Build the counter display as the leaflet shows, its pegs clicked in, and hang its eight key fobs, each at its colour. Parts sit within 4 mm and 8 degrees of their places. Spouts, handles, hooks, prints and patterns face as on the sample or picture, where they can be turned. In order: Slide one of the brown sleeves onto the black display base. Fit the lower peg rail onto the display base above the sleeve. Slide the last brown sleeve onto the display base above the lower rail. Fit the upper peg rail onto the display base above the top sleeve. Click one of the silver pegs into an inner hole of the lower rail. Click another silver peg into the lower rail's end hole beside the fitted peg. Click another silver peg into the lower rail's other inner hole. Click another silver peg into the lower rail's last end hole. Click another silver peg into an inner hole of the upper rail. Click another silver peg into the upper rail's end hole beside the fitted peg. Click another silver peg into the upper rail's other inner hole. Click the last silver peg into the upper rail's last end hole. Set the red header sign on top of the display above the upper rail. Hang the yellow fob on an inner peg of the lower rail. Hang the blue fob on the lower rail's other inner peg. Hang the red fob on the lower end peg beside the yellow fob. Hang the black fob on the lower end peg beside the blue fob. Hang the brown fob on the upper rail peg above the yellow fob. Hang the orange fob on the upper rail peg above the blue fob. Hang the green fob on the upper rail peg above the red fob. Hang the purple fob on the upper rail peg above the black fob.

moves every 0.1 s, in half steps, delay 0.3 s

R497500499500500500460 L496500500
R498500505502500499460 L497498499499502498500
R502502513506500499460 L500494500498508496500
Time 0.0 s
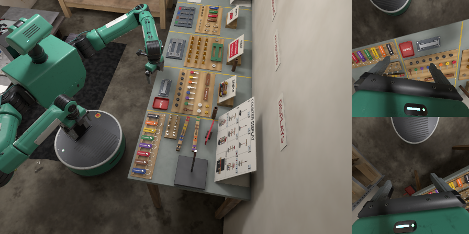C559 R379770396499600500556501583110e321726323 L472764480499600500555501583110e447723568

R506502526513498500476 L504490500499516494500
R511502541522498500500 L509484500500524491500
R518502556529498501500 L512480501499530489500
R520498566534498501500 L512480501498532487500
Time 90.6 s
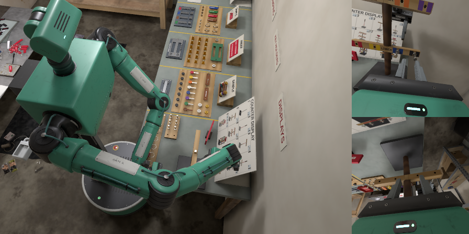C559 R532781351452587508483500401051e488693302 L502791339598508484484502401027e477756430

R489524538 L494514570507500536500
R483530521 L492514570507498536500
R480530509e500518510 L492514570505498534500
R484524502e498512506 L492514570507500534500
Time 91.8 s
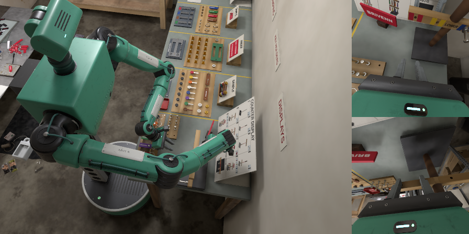C559 R531791371452587508483500401051e490701317 L497801386562578491484502401027e483751481

L488508570507500536500
L488508568507500536500
L486508568507500534500
L486508568507500534500
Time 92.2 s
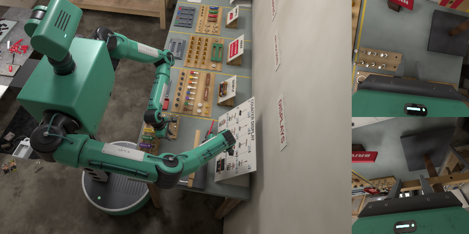C559 R531791371452587508483500401051e490701317 L494803402538592495483502401027e482745497

L488506562505500532500
L491502544505500524500
L493500526502498514500
L496500512
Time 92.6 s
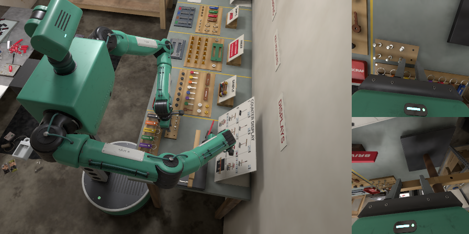C559 R531791371452587508483500401051e491701317 L492805418512599499483502402027e480737509

L496500502502500502500
R496498498
L498498498
hold
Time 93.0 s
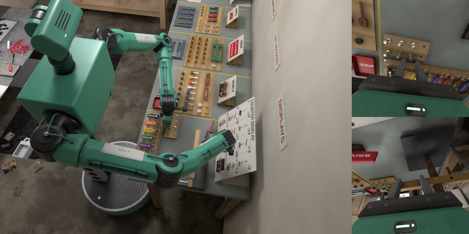C559 R531791371452587508483500401051e491701317 L491806425500600501484501401027e479734515

hold
hold
R498498498 L498498496
hold
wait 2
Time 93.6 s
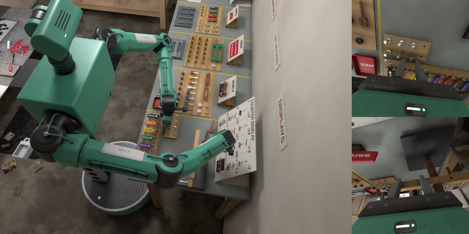C559 R531791371452587508483500401051e490701316 L491806425499600502483501401027e479734514

L496510498
L496522498
L498534498
L498544498498500498500
